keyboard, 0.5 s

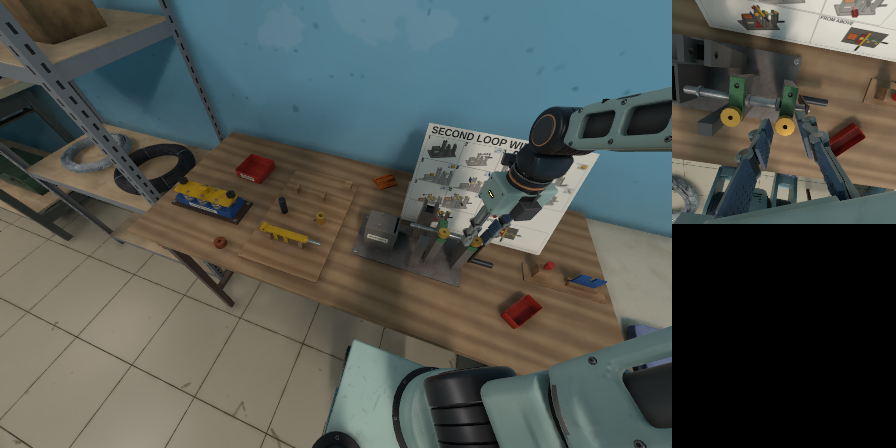R 339 486 327, 0 100 1, 100 0 9, 36. Base. Camera 642, 0 80 60, 100 0 0

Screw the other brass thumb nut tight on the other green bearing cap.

> q60 l1
